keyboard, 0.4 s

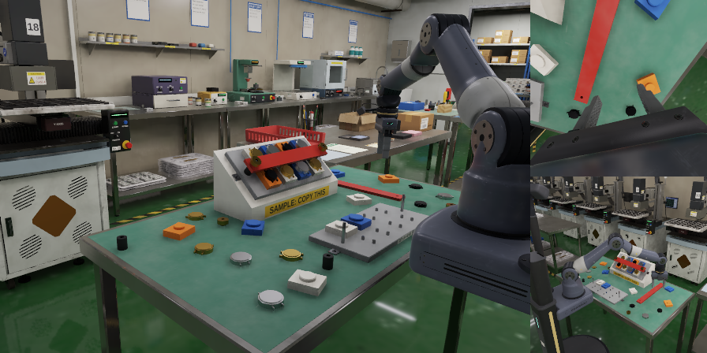R 409 282 1369, 0 100 0, 5 0 100, 66. Base. Camera 404, 1 27 96, 100 -3 0

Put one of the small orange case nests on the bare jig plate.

> d45 f35 w64 q7
